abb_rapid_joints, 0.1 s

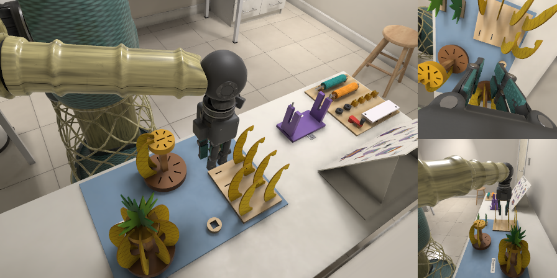R joints 115 4 78 86 115 83 -22, 677 236 214, 0 -1 -100, 98 18 0, 25. Torso joints 533. Camera 1047 52 760, -59 27 -76, 36 93 5
MoveAbsJ [114.7,4.0,78.3,86.5,115.3,83.3,-21.9], vmax, fine, tool0;
g_MoveTo 25.0;
Set_torso [533.0];

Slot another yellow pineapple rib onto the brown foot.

MoveAbsJ [113.2,0.1,78.0,80.2,114.6,83.1,-24.0], vmax, fine, tool0;
